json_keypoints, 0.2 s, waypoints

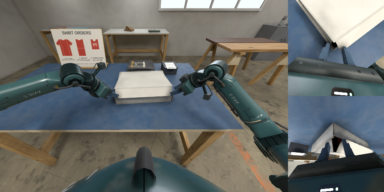R 521 -166 97, 44 43 -79, -80 59 -12, 40. L 497 161 98, 50 -35 -79, -68 -73 -11, 40. Base. Head 0 42. Camera 113 0 424, 74 0 -67, 0 -100 0
{"right": {"points": [467.9, -218.2, 191.0, 544.5, -184.1, 100.1, 497.0, -148.6, 93.0]}, "left": {"points": [437.4, 203.3, 192.7, 477.2, 139.3, 94.7, 517.8, 182.7, 101.0]}, "base": [0.0, 0.0, 0.000], "head": [0.001, 0.733]}

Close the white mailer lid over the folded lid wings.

{"right": {"points": [468.9, -217.1, 211.0, 545.5, -183.1, 120.0, 498.1, -147.6, 113.0]}, "left": {"points": [438.5, 202.2, 212.8, 478.2, 138.3, 114.7, 518.8, 181.6, 121.0]}, "base": [0.0, 0.2, 0.000], "head": [0.001, 0.734]}
